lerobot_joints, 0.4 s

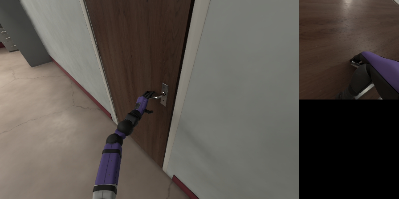R joints -46 38 60 32 -3 -36, 657 439 932, 88 -11 -46, 44 55 71, 93, tips 15 -10 122, 21 103 119, 4 105 123, -13 105 120, -28 102 98. Torso joints 175. Base. Head 44 43. Camera 260 59 1464, 52 51 -68, 70 -71 0
{"j1.pos": -46.2, "j2.pos": 37.8, "j3.pos": 60.0, "j4.pos": 32.2, "j5.pos": -3.0, "j6.pos": -36.2, "grip.pos": 100, "thumb_x.pos": 15.0, "thumb_y.pos": -10.1, "thumb_z.pos": 121.9, "index_x.pos": 21.3, "index_y.pos": 103.4, "index_z.pos": 119.0, "middle_x.pos": 4.1, "middle_y.pos": 105.1, "middle_z.pos": 122.9, "ring_x.pos": -13.1, "ring_y.pos": 104.8, "ring_z.pos": 119.7, "little_x.pos": -28.2, "little_y.pos": 102.5, "little_z.pos": 97.8, "t1.pos": 174.9, "forward.pos": 0.0, "left.pos": 0.0, "turn_left.pos": 0.0, "pan.pos": 44.4, "tilt.pos": 42.9}

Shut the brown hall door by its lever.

{"j1.pos": -45.9, "j2.pos": 37.6, "j3.pos": 59.5, "j4.pos": 31.9, "j5.pos": -2.3, "j6.pos": -35.5, "grip.pos": 100, "thumb_x.pos": 14.8, "thumb_y.pos": -9.7, "thumb_z.pos": 122.0, "index_x.pos": 21.3, "index_y.pos": 103.4, "index_z.pos": 119.1, "middle_x.pos": 3.9, "middle_y.pos": 105.1, "middle_z.pos": 122.9, "ring_x.pos": -13.0, "ring_y.pos": 104.7, "ring_z.pos": 119.7, "little_x.pos": -27.6, "little_y.pos": 96.7, "little_z.pos": 100.7, "t1.pos": 174.8, "forward.pos": -0.1, "left.pos": 0.0, "turn_left.pos": 0.0, "pan.pos": 44.4, "tilt.pos": 42.9}
